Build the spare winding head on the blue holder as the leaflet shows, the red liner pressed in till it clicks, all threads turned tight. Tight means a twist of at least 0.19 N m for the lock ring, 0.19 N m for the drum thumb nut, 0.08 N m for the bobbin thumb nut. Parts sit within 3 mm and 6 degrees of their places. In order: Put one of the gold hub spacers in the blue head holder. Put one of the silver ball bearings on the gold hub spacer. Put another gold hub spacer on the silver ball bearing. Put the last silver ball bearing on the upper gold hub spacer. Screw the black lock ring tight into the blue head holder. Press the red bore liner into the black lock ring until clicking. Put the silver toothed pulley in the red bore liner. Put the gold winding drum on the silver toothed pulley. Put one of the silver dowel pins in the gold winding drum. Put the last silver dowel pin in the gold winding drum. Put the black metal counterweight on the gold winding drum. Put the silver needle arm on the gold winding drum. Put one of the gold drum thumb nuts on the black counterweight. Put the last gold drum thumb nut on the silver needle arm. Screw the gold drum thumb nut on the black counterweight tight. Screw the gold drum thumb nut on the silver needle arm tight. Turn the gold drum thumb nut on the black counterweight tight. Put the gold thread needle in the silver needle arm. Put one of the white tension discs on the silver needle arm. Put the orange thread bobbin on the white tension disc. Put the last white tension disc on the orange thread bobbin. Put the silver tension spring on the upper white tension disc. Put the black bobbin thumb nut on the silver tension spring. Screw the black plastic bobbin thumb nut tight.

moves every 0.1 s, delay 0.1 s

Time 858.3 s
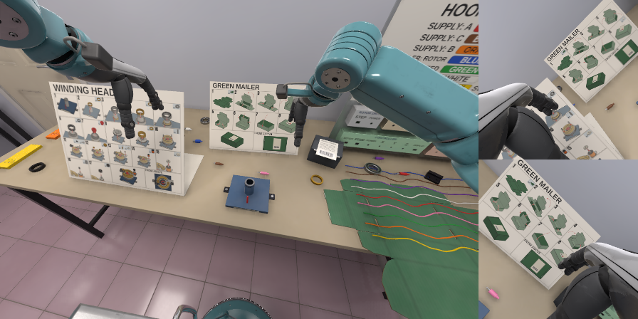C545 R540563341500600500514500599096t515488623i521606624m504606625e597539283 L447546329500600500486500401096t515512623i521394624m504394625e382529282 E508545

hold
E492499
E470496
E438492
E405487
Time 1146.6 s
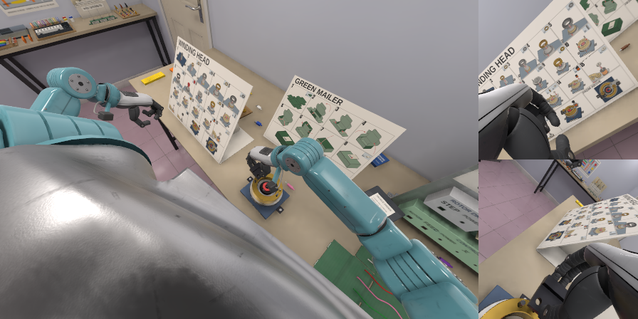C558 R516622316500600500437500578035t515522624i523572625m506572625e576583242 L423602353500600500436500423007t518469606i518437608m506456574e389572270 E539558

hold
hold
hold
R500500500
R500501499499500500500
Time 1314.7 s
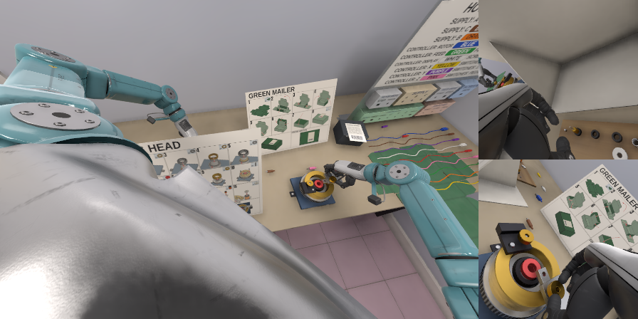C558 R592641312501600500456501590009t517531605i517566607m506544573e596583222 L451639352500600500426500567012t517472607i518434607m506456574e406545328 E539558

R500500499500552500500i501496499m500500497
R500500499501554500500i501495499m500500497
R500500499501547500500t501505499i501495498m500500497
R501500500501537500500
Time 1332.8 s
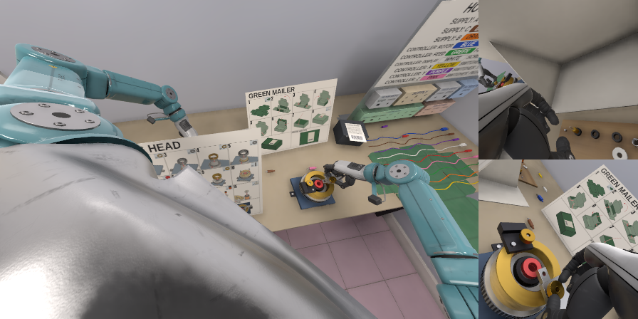C558 R593641312501600499454501589010t517530606i517568607m506544574e596584221 L451639352500600500426500567012t517472607i518434607m506456574e406545328 E539558

R499500499501550500500t500502499i500497499m500500497e484524480
R500500500501551500500m500500497
R500500500501544500500t500503500m500500497
R500500500501533499500t501502500
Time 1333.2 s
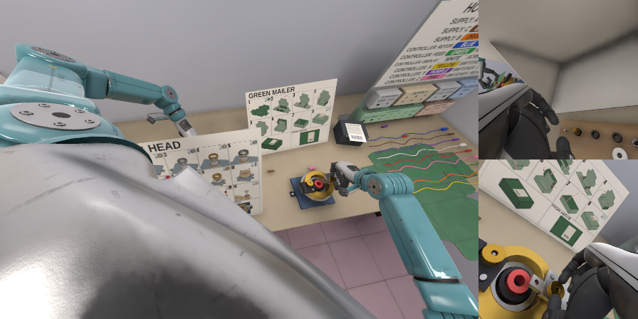C558 R592641312500600500523500597009t517530606i518566606m506544570e587593216 L451639352500600500426500567012t517472607i518434607m506456574e406545328 E539558

R500500500500509499500t501501499i500499500m500500501
R500501500499486500500t500500499i500501500m500500502
R501501501499466500500t500498500i500502500
R500501501499454500500i500503500
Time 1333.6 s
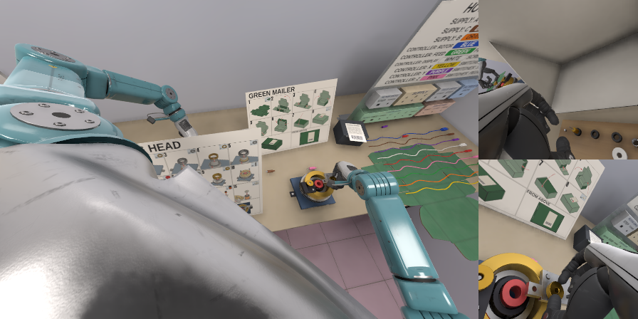C558 R592641312500600500526500597010t517530605i518566607m506544570e590592216 L451639352500600500426500567012t517472607i518434607m506456574e406545328 E539558

R501501500500450500500t500498500
R501500500500450501500i499500500
R502499501500454501500t501504500i500496501m500500504
R500498502501462501500t501504501i500496501
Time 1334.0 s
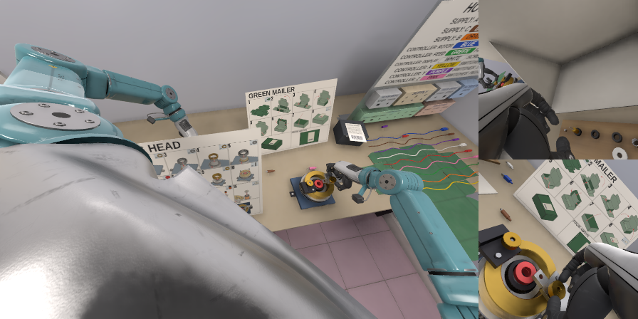C558 R592641312501600499457501590013t517528605i517568607m506544571e597582223 L451639352500600500426500567012t517472607i518434607m506456574e406545328 E539558

R499499501501479501500i500501501
R500500500500503500500t500498500i500499499
R500501499499525500500t500501498i501497498m500500499
R499501499500540500500t500501499m500500497e492525471
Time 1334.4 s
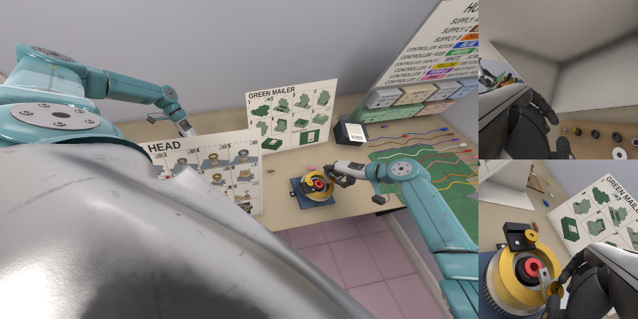C558 R593641312501600500443500582010t518530606i517567607m506544574e597581224 L451639352500600500426500567012t517472607i518434607m506456574e406545328 E539558

R499500499500549500500
R500500499500553500500t500502500i500497500m500500497e475529481
R501500499501552500500t501503499m500500497
R501500499501543499500i500496500m500500497
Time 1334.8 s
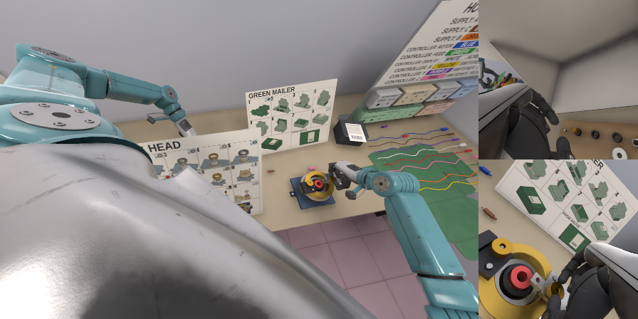C558 R592641312500600499509501600009t517530606i518565607m506544571e587593216 L451639352500600500426500567012t517472607i518434607m506456574e406545328 E539558

R501500500500529499500i500498499e483510503
R501501500500505499500t499501500i500499500m500500501
R500501500500481500500t499500500i500501500m500500502
R500501500499462500500t499498500i500502500
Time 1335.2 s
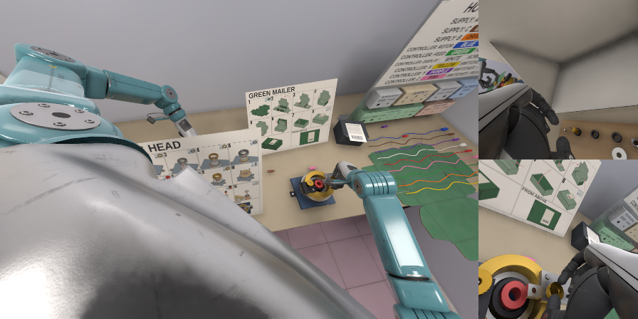C558 R592640312500600500535500594009t518530606i518565607m506543569e586594216 L451639352500600500426500567012t517472607i518434607m506456574e407545328 E539558

R500501500499451500500t499497500i500503500
R501501501500448500500
R501500501501449501500t501500500m500500504
R501499502501456501500t501504500
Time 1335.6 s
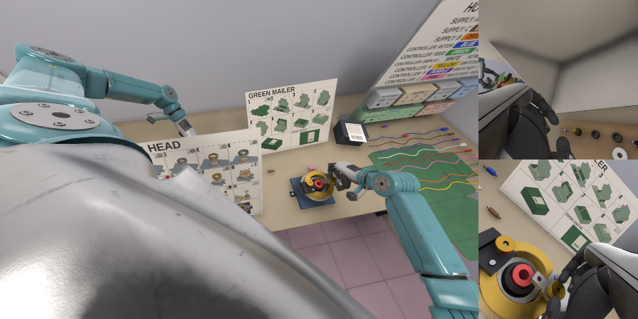C558 R592641312501600499469501595013t517527606i517568607m506544571e596584221 L451639352500600500426500567012t517472607i518434607m506456574e406545328 E539558

R500498502501465501500
R500499501500486501500t500504500
R500499500500510500500t500499500e504501492
R499500499500531500500t500500499i500497499m500500499e500515475
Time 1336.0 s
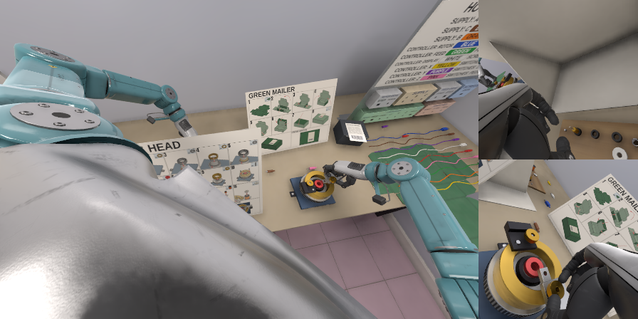C558 R593641312500600500437500578010t518530606i517568607m506544574e596581226 L451639352500600500426500567012t517472607i518434607m506456574e406545327 E539558

R498500499500544500500t500501499m500500497e487528471
R499500499500551500500i500497499
R501500500501553500500t500502500i500497500m500500497
R501499500501550500500m500500497
